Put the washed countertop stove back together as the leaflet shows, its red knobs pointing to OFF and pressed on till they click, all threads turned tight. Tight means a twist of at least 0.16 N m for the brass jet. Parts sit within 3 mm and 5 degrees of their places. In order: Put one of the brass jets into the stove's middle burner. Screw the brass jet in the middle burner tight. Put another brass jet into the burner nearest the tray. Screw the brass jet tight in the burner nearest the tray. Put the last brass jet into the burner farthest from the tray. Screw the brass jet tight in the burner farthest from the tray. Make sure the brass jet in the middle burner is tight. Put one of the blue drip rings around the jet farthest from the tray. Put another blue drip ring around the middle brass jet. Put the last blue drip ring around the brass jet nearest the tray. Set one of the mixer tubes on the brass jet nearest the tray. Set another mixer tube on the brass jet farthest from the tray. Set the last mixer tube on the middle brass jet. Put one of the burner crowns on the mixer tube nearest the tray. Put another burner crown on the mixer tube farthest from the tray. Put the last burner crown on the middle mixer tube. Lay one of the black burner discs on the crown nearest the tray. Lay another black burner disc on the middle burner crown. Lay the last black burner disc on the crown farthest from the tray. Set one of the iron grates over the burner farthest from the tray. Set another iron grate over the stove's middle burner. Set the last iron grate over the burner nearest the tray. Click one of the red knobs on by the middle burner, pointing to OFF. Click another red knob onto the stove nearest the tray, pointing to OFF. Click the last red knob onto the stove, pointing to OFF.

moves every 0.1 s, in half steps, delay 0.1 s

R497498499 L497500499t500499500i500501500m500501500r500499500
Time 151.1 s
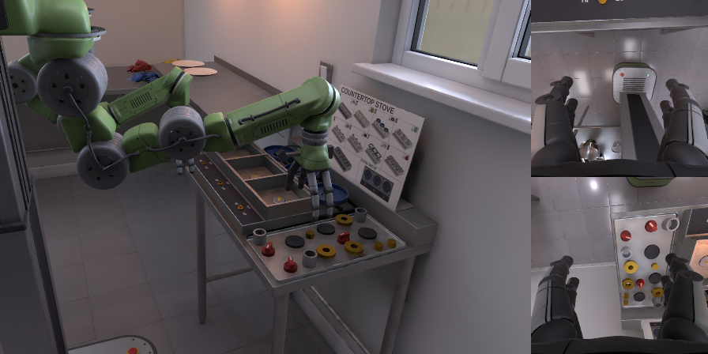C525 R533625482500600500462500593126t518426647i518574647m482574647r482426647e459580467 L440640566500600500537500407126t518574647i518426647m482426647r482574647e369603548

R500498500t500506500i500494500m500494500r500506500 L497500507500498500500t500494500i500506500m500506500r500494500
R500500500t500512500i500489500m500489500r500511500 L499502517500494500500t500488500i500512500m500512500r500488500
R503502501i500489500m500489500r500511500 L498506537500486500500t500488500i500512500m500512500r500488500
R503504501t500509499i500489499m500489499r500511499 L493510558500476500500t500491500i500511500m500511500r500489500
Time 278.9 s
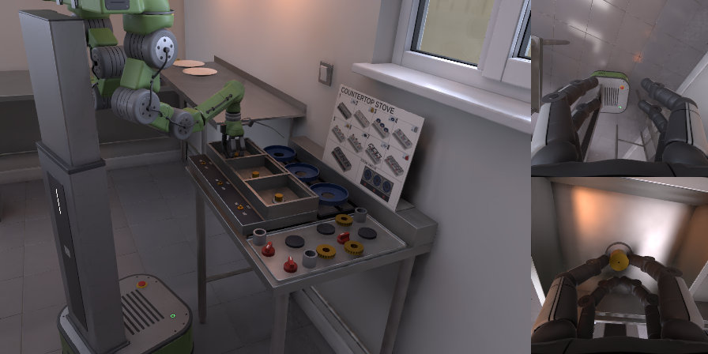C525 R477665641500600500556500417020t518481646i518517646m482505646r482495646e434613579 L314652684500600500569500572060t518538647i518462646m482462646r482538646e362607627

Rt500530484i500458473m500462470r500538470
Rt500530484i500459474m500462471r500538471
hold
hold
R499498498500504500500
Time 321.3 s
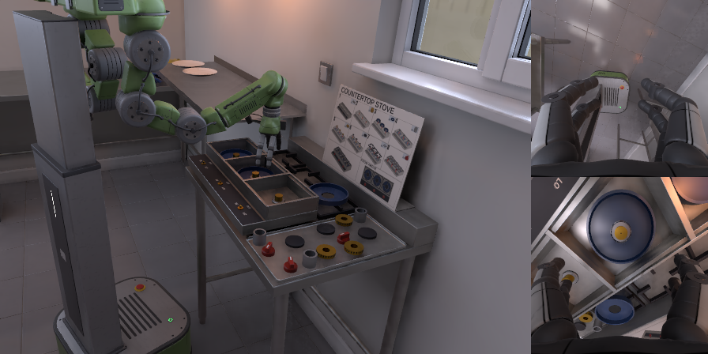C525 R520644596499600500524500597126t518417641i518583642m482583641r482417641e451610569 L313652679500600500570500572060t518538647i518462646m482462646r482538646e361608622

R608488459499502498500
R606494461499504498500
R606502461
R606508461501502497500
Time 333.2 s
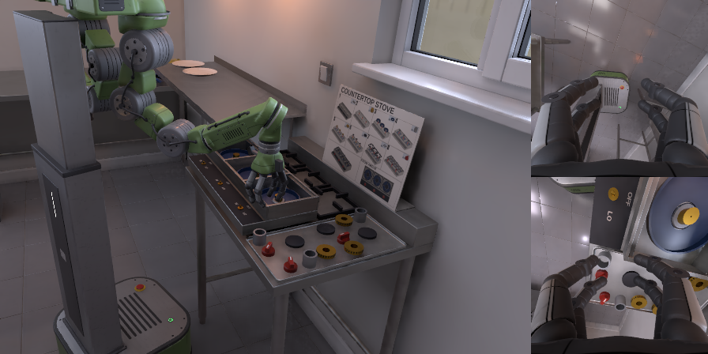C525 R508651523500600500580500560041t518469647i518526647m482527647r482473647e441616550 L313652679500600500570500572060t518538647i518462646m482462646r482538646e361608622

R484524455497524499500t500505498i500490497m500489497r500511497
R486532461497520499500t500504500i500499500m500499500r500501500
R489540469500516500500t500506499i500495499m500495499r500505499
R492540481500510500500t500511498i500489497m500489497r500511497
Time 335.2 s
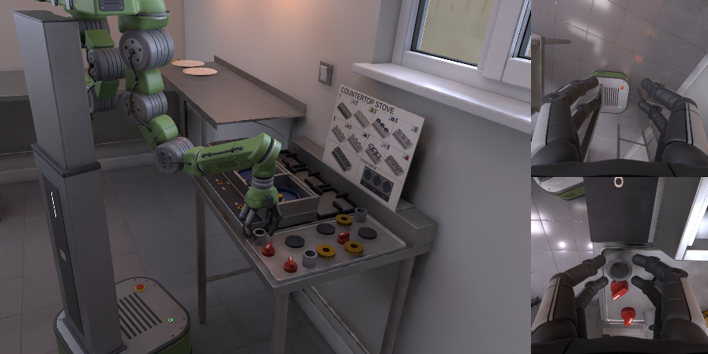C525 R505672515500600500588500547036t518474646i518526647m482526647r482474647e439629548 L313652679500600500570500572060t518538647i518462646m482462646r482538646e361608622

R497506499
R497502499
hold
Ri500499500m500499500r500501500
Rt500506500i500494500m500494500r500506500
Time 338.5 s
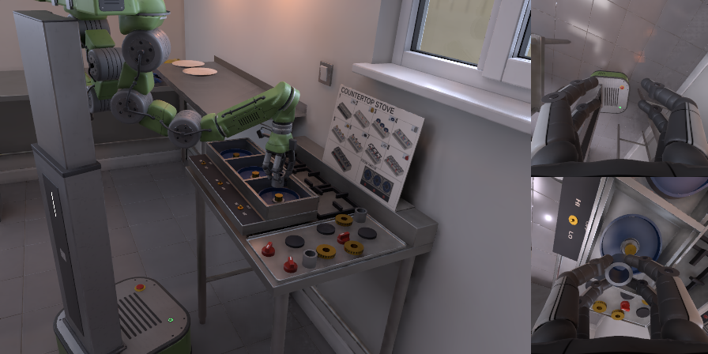C525 R520649559500600499557501582015t519484645i518515646m482514645r482484645e448613558 L313652679500600500570500572060t518538647i518462646m482462646r482538646e361608622

R503544512
R499528503
R497512499
hold
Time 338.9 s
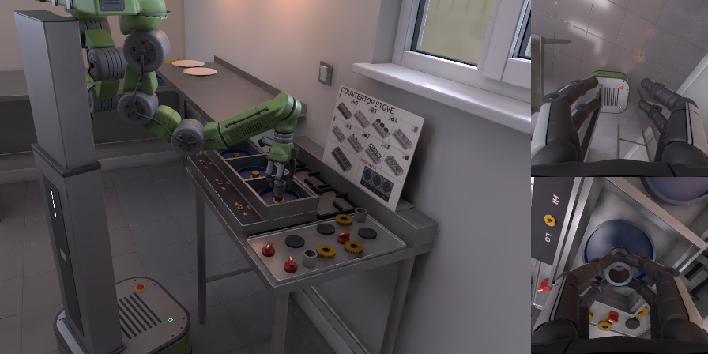C525 R521655561500600500555500584015t519484645i518515646m482514645r482484645e448618558 L314652679500600500570500572060t518538647i518462646m482462646r482538646e361608622

hold
Ri501479490m501481491r501522490
R499502498
R498504497
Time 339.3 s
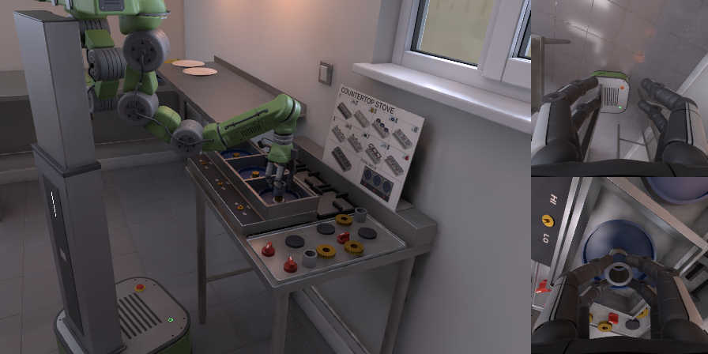C525 R521656561500600500555500584015t519484645i518515645m482515645r482484645e448618558 L313652679500600500570500572060t518538647i518462646m482462646r482538646e361608622

R498506497i501479491m501481492r501522490
R499506498e497498499
R500508500e499498498
R497510499i501479490m501481492r501522490e497502499
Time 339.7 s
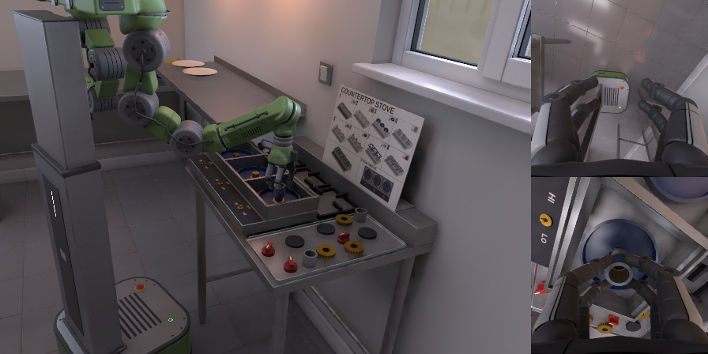C525 R521658561500600500555500584015t519484645i518515646m482515645r482484645e447618558 L313652679500600500570500572060t518538647i518462646m482462646r482538646e361608622

R497510499i501479490m501481492r501522490e499506498
R497510499i501479490m501481492r501522490e497504499
R498510501i501479491m501481492r501522490
R497510499i501479491m501481492r501522490
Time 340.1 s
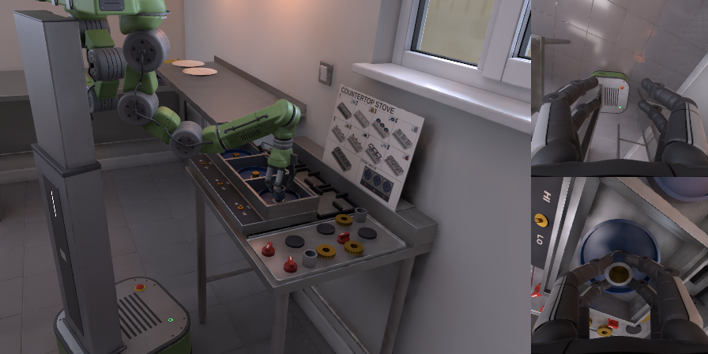C525 R520660561500600500555500584015t519484645i518515646m482515645r482484645e447619558 L313652679500600500570500572060t518538647i518462646m482462646r482538646e361608622

R499508498t499513494i501479491m501481492r501522490
R499508498i501479490m501481492r501522490
Ri501479490m501481492r501522490
Ri501479490m501481491r501522490
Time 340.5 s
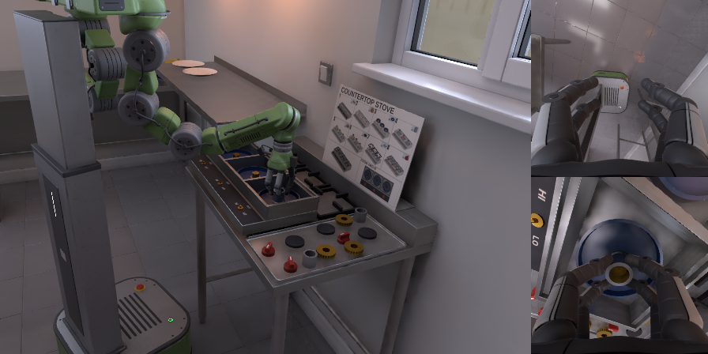C525 R521662561500600500555500584014t519485645i518515645m482515645r482484645e446620558 L313652679500600500570500572060t518538647i518462646m482462646r482538646e361608622

Ri501479490m501481491r501522490
Ri501479490m502481491r501522490
Rt499510496i501484493m501485494r501517493
Rt500503499i500494498m500495498r500506498
Rt500499500i500501500m500501500r500499500
Rt500499500i500501500m500501500r500499500
Rt500498500i500501500m500501500r500498500
Rt500498500i500502500m500502500r500498500
Rt500495500i500506500m500506500r500495500
Rt499493500i500507500m500508500r500493500
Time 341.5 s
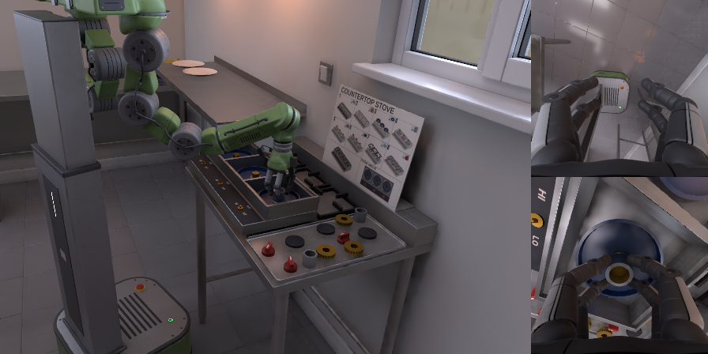C525 R520662561500600500555500584025t519479645i518520646m482520646r482479646e446620558 L313652679500600500570500572060t518538647i518462646m482462646r482538646e361608622

Rt499494501i500507501m500507501r500494501
Rt500497501i500503501m500504501r500497501
Rm500501501
hold
Rt500499500i500501500m500501500r500499500
R500486500
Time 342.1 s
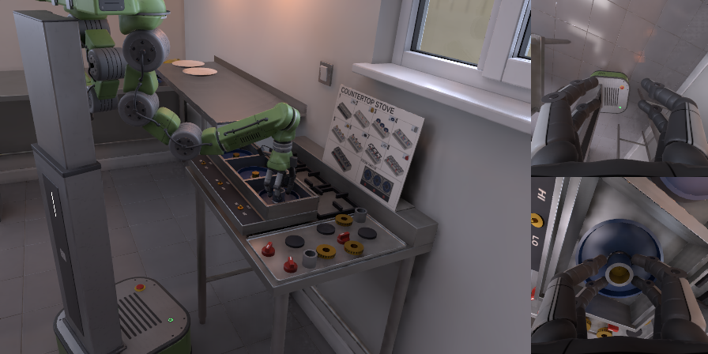C525 R521662561500600500555500584034t519475646i518525647m482525647r482475647e446620558 L313652679500600500570500572060t518538647i518462646m482462646r482538646e361608622

R501472497500498500500
R502454482500494500500
R506444462500486500500
R516448434500476500500
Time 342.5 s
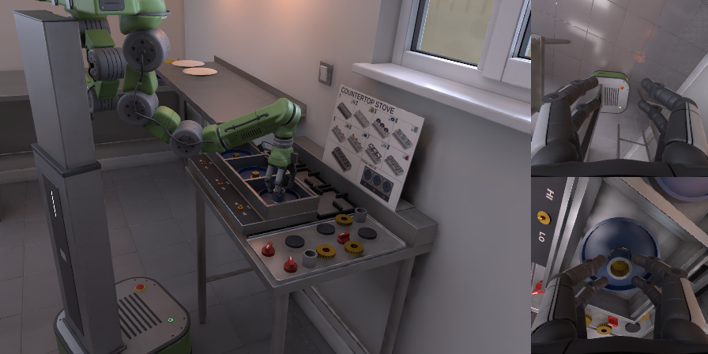C525 R521655559501600500552500585036t519474646i518526647m482526647r482474647e448615557 L313652679500600500570500572060t518538647i518462646m482462646r482538646e361608622

R523460412500466500500
R527474400500462500500
R526484398498460501500
R527490400498462501500
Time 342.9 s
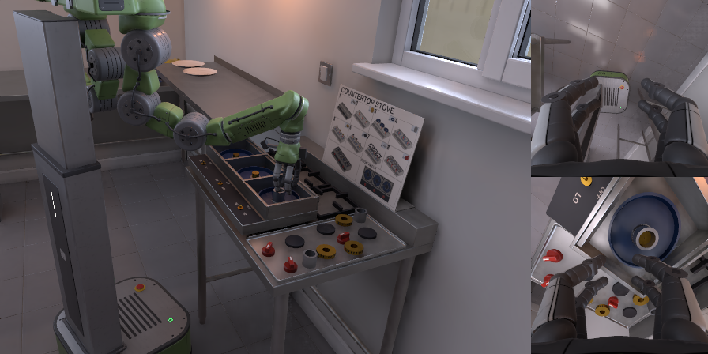C525 R526648541500600501530499595036t519474646i518526647m482526647r482474647e455608551 L313652679500600500570500572060t518538647i518462646m482462646r482538646e361608622

R527494400499462498500
R527498400499460498500
R526502398499460498500
R526506398499462498500
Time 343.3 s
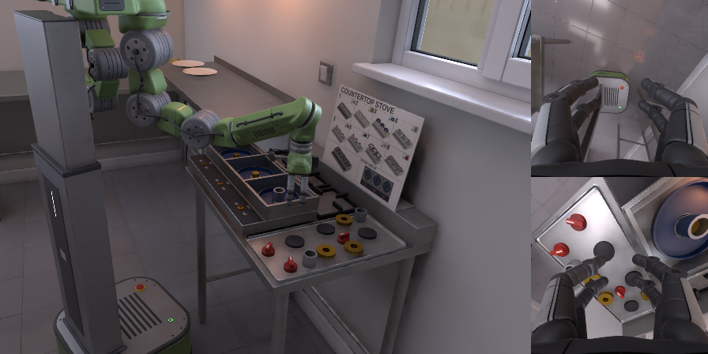C525 R532647520499600501502499600036t519474646i518526647m482526647r482474647e463603542 L313652679500600500570500572060t518538647i518462646m482462646r482538646e361608622

R524514400499462498500
R527526403498462497500
R525538408498464497500
R518550430496472498500
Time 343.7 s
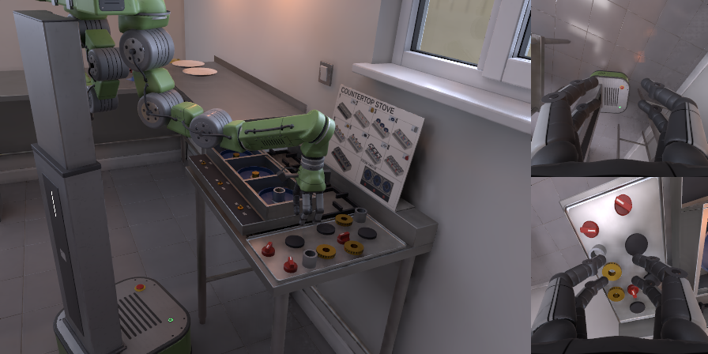C525 R538652499499600501475499597036t519474646i518526647m482526647r482474647e471600531 L314652679500600500570500572060t518538647i518462646m482462646r482538646e361608622

R510556457498482497500
R502548482
R499532496
R499514503
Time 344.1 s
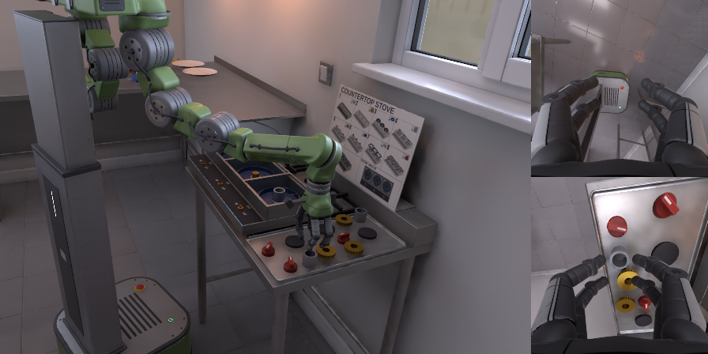C525 R540662490500600501465500593036t519474646i518526647m482526647r482474647e473601528 L314652679500600500570500572060t518538647i518462646m482462646r482538646e361608623

R498506504
Re503482501
hold
Re504482499
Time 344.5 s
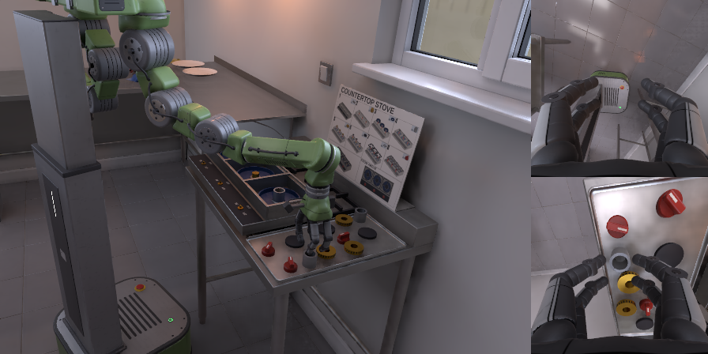C525 R540663491501600500465500594036t519474646i518526647m482526647r482474647e472601529 L313652679500600500570500572060t518538647i518462646m482462646r482538646e361608622

R498498501
Re504484499
R498498501
R497504502
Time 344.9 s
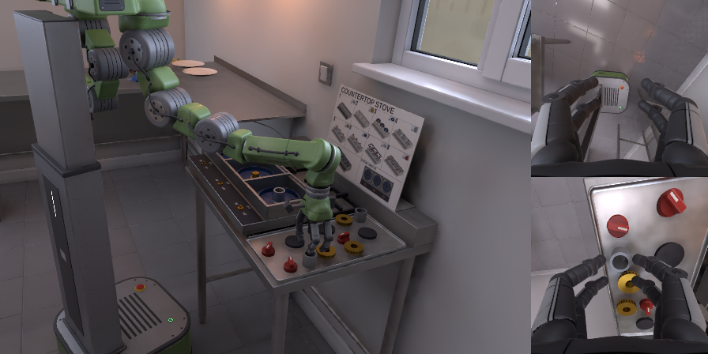C525 R540663491501600500465500594036t519474646i518526647m482526647r482474647e472600529 L313652679500600500570500572060t518538647i518462646m482462646r482538646e361608622

R497512502
R498522501499498503500
R499530503
R499532503
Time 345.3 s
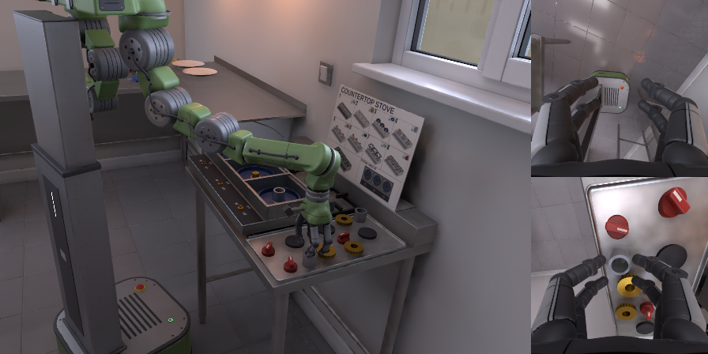C525 R540668491499600500464500593036t519474646i518526647m482526647r482474647e473601528 L313652679500600500570500572060t518538647i518462646m482462646r482538646e361608622

R498528501
R497518499
R497510499
R497504499
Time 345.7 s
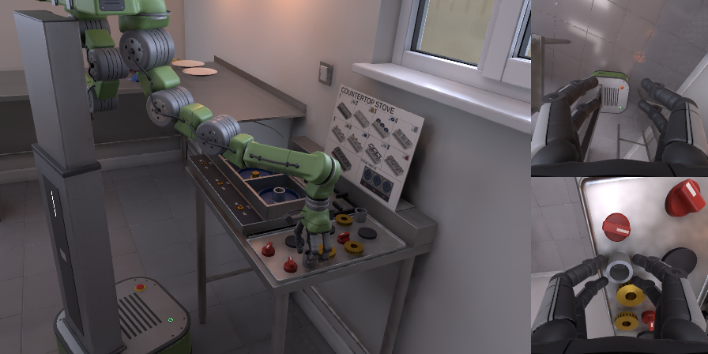C525 R540673491499600500464500593036t519474646i518526647m482526647r482474647e473603528 L314652679500600500570500572060t518538647i518462646m482462646r482538646e361608622

hold
hold
R498498501t500502500i500497500m500497500r500503500
Rt500508500i500491500m500492500r500509500
Rt500511500i500488500m500488500r500512500
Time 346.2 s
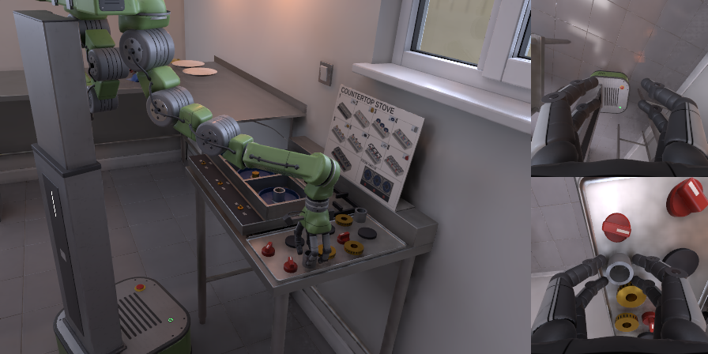C525 R540673491499600500464500593031t519476646i518524647m482524647r482477647e473603529 L314652679500600500570500572060t518538647i518462646m482462646r482538646e361608622

Ri500492500m500492500r500508500
Rt500504499i500492498m500492498r500508498
Rt500509496i500484493m500485494r500515493
Rt500515493i500476488m500477489r500524488
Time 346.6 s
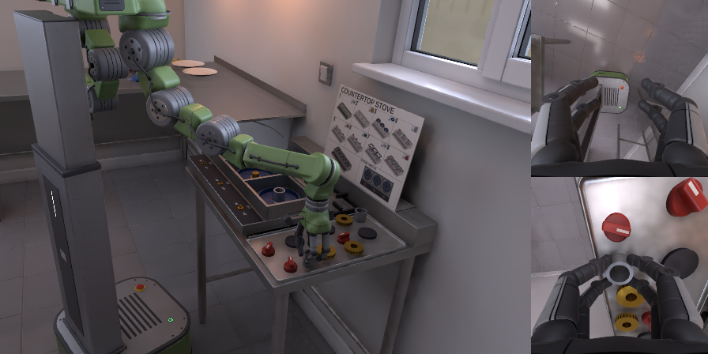C525 R540673491499600500464500593017t519483646i518517647m482516646r482483647e473603529 L313652679500600500570500572060t518538647i518462646m482462646r482538646e361608622

Ri500477489
hold
Rt499513494
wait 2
R498484501
R498468504
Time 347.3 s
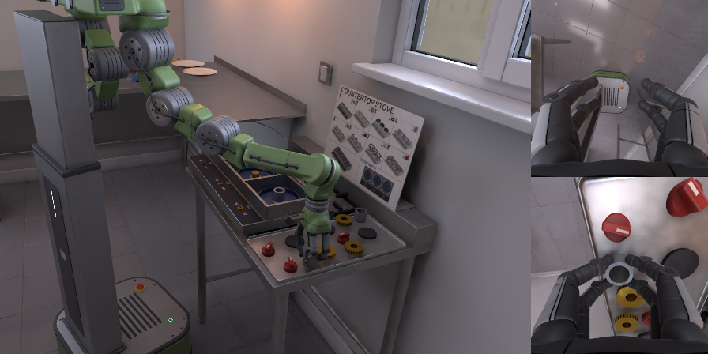C525 R540672491499600500464500593014t519485645i518516646m482515645r482485646e473603529 L314652679500600500570500572060t518538647i518462646m482462646r482538646e361608622

R494444516
R489430534
R483424562
R477432585
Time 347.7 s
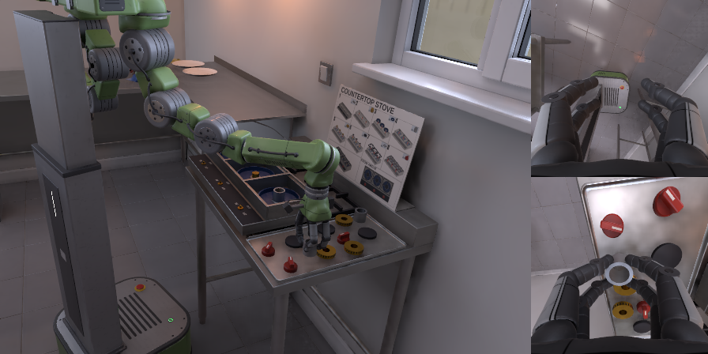C525 R539659498500600499464501593014t519485645i518516646m482515645r482485646e470602533 L314652679500600500570500572060t518538647i518462646m482462646r482538646e361608622

R473446600
R471458608
R469468612
R468474610
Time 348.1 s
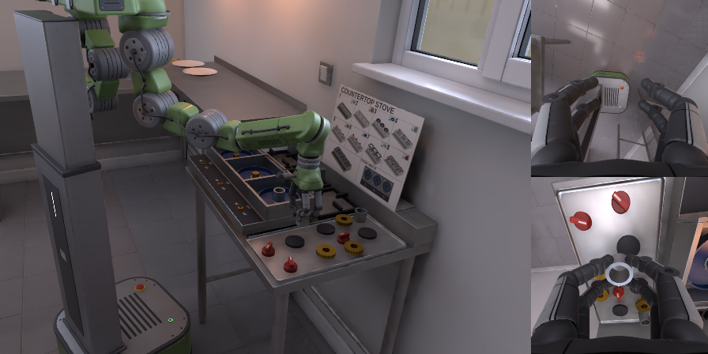C525 R533650519500600499464501593014t519485645i518516646m482515645r482485646e461603544 L313652679500600500570500572060t518538647i518462646m482462646r482538646e361608622

R466480612503500501500
R465484613
R462486612
R462488612
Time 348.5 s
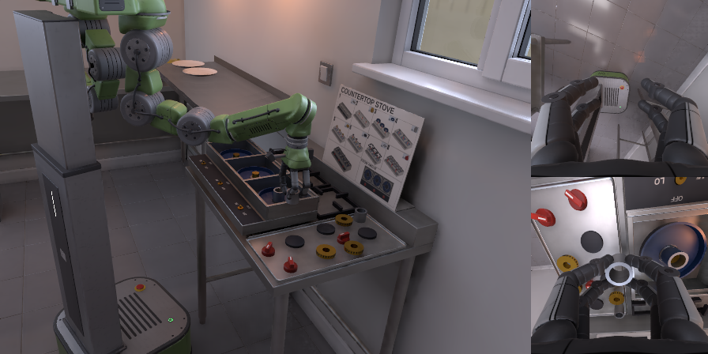C525 R527647539501600499464501593014t519485645i518516646m482515645r482485646e452605553 L313652679500600500570500572060t518538647i518462646m482462646r482538646e361608622

R460490613e462498533
R459492612e462496530 Le500500500
R456494611e466500528
R456498611e471506524
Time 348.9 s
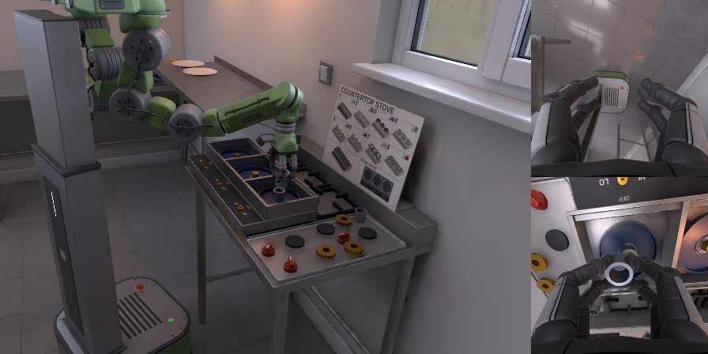C525 R519645562501600499464501593014t519485645i518516646m482515645r482485646e445605559 L313652679500600500570500572060t518538647i518462646m482462646r482538646e361608622

R455498609e475506524
R453498610e478504522
R452500609e480496521 Le500502500
R451500607
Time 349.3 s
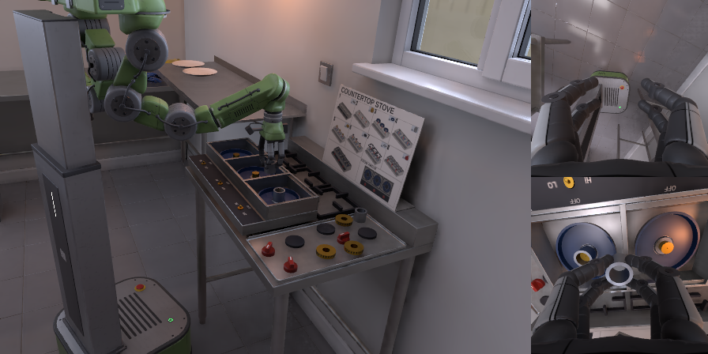C525 R510644584501600499464501593014t519485645i518516646m482515645r482485646e440606564 L313652679500600500570500572060t518538647i518462646m482462646r482538646e361608622

R451502607
R448502607
R448504607
R446504606
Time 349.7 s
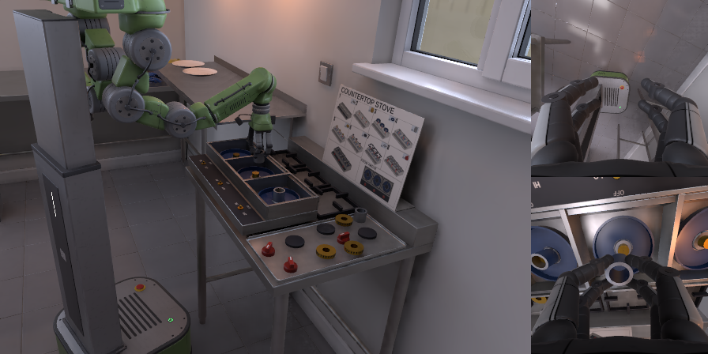C525 R500645606501600499464501593014t519485645i518516646m482515645r482485646e438607569 L313652679500600500570500572060t518538647i518462646m482462646r482538646e361609622

R446506606
R446510603
R445514602
R446518596
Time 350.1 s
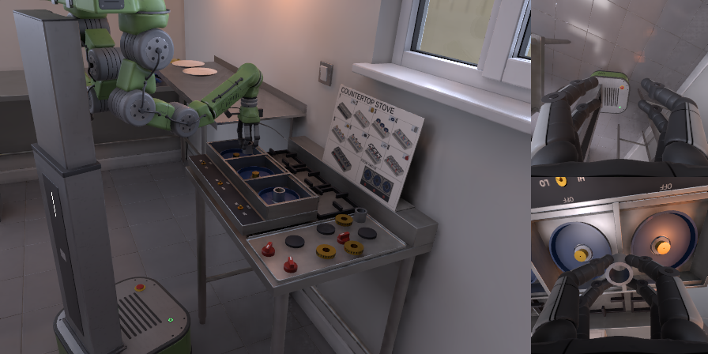C525 R490647628500600499464501593014t519485645i518516646m482515645r482485646e439610577 L313652679500600500570500572060t518538647i518462646m482462646r482538646e361609622

R452526580
R462534559
R479534533
R491526511i501478490m501481491r501522490
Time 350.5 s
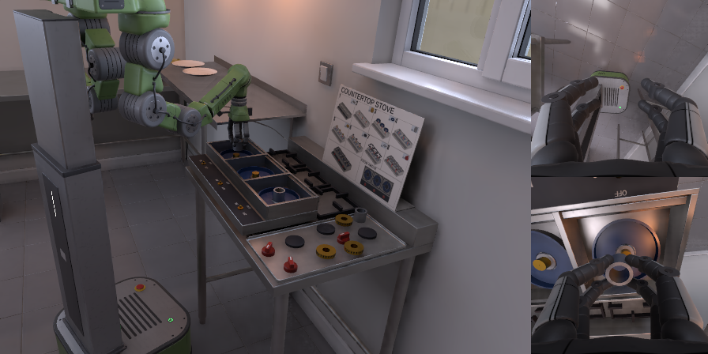C525 R481653643500600499464501593014t519485645i518516646m482515645r482485646e439614584 L313652680500600500570500572060t518538647i518462646m482462646r482538646e361609622

R497514499
hold
hold
hold
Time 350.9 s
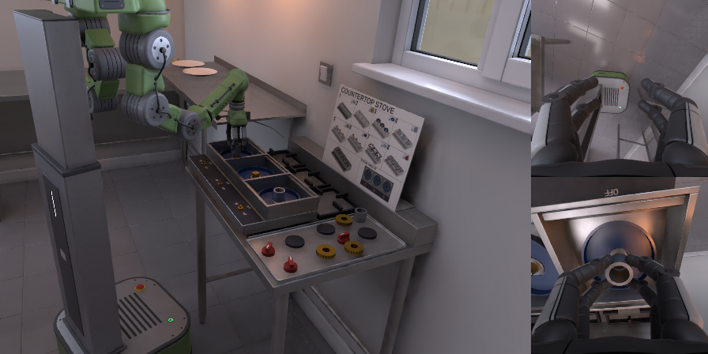C525 R481655644500600500464500593014t519485645i518516646m482515645r482485646e439615583 L313652679500600500570500572060t518538647i518462646m482462646r482538646e361609622

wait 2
R501498497
hold
R499498496
hold
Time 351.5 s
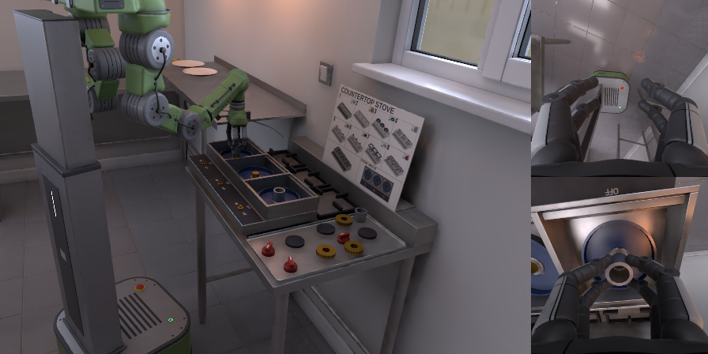C525 R481655644500600500464500593014t519485645i518516646m482515645r482485646e439615583 L313652679500600500570500572060t518538647i518462646m482462646r482538646e361609622

Ri501478490m501481491r501522490
Ri501478490m501481492r501522490
R499500498i501478490m501481492r501522490
R502502499i501478490m501481492r501522490
R502504499i501478490m501481491r501522490
R501508497i501478490m501481491r501522490
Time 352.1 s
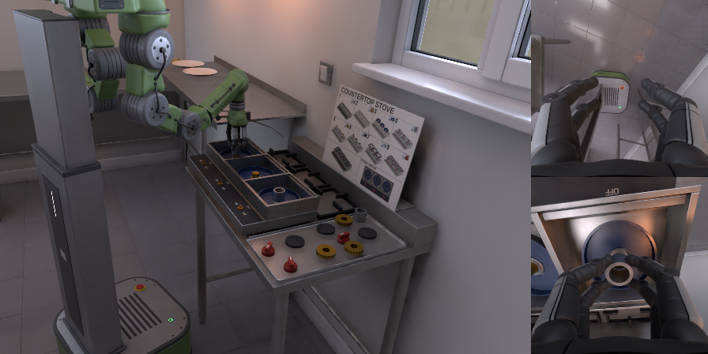C525 R481656644500600500464500593014t519485645i518516646m482515645r482485646e439616583 L313652679500600500570500572060t518538647i518462646m482462646r482538646e361609622

R498510497i501478490m501481491r501522490
R499510498i501478490m501481492r501522490
R499510498i501478490m501481492r501522490
R499510498i501478490m501481492r501522490
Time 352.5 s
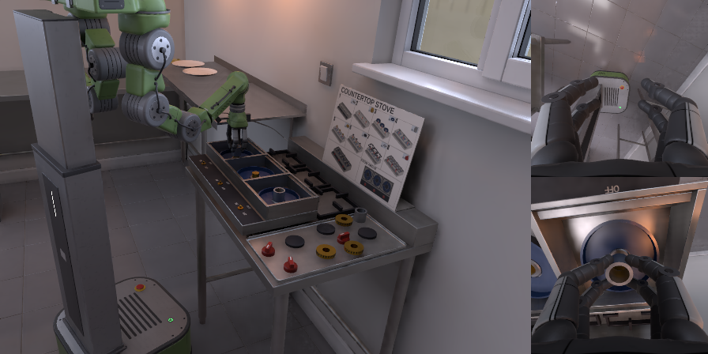C525 R481659644500600500464500593014t519485645i518516646m482515645r482485646e439617583 L313652679500600500570500572060t518538647i518462646m482462646r482538646e361609622

R499508498i501478490m501481491r501522490
R499508498i501478490m501481491r501522490
R499510498i501478490m501481491r501522490
R499510498i501478490m501481492r501522490
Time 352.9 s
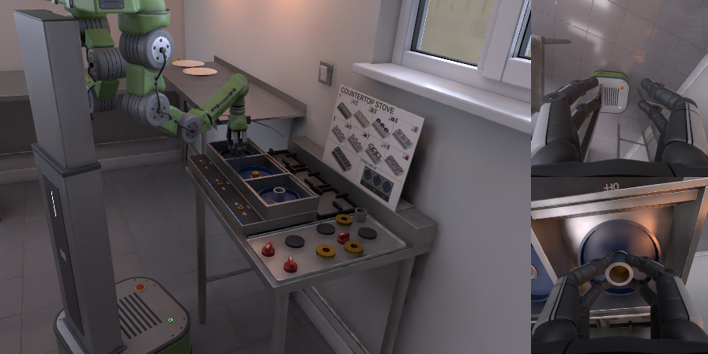C525 R481661644500600500464500593014t519485645i518516646m482515645r482485646e439618583 L313652679500600500570500572060t518538647i518462646m482462646r482538646e361609622

Ri501478490m502481492r501522490
R498502497i502478490m502481492r502522490
Ri502478490m502481491r502522489
Ri502478490m502481491r502522489
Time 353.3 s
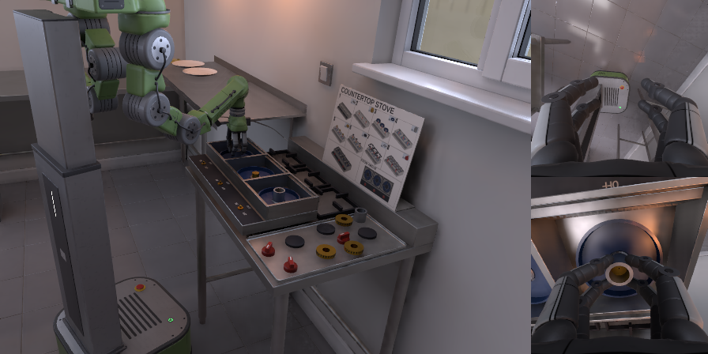C525 R481661644500600500464500593015t519485645i518516646m482515646r482484646e439618583 L313652679500600500570500572060t518538647i518462646m482462646r482538646e361609622

Ri502478490m502481491r502522490
Rt499506498i501489496m501490497r501511496
Rt500499500i500499500m500499500r500500501
Ri500501500m500501500r500499500
Rt500499500i500501500m500501500r500499500
Rt500499500i500502500m500502500r500499500
Rt500497500i500502500m500502500r500498500
Rt500493500i500507500m500507500r500493500
R499500498t499492501i500508500m500508500r500492500
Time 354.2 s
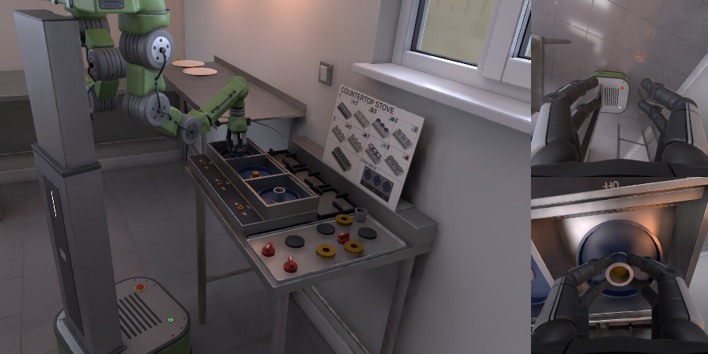C525 R481662644500600500464500593022t519481645i518519646m482519646r482481646e439619582 L313652679500600500570500572060t518538647i518462646m482462646r482538646e361609622

Rt499495501i500506500r500494500
Ri500502501m500503501
hold
Ri500499500
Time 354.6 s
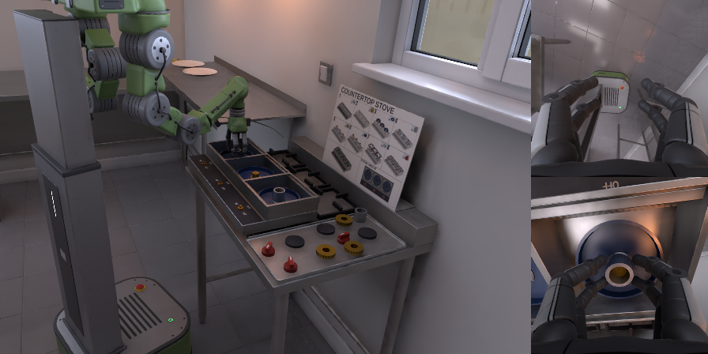C525 R481662644500600500464500593034t518475646i518525647m482526647r482475646e439619582 L313652679500600500570500572060t518538647i518462646m482462646r482538646e361609622

R501492497t500499500i500501500
R501480497i500501500
R508464497i500501500
R525450498m500501500
R554448495499498498500
